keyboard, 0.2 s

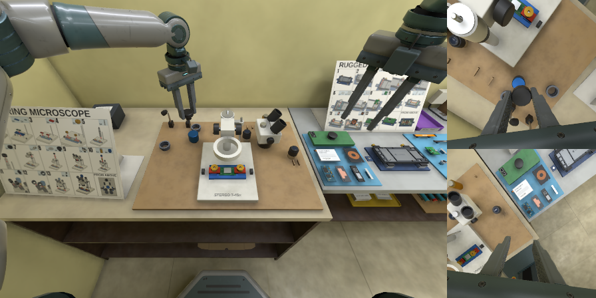R 323 261 332, 0 100 0, 71 0 -71, 47. L -133 390 531, 0 100 0, -72 0 -70, 40. Base. Head 0 48. Camera 560, 0 74 67, 100 0 0

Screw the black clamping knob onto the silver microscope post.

L> d35 r26 s13 q10 x12
